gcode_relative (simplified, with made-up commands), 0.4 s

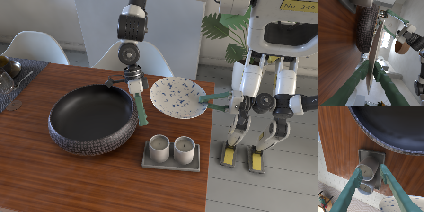R 606 -548 160, 29 24 -93, -87 -35 -36, 44. L 420 -345 129, 15 -99 -3, 5 -2 100, 5. Camera 1215 -320 827, -71 -19 -68, -25 97 -1

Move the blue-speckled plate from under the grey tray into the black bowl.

T1 G91 G1 X-56.7 Y-51.2 Z9.4 A6.5 B-12.3 C7.8 S44.1
T2 G91 G1 X5.6 Y-6.7 Z3.7 A-1.0 B0.2 C-1.1 S0.0
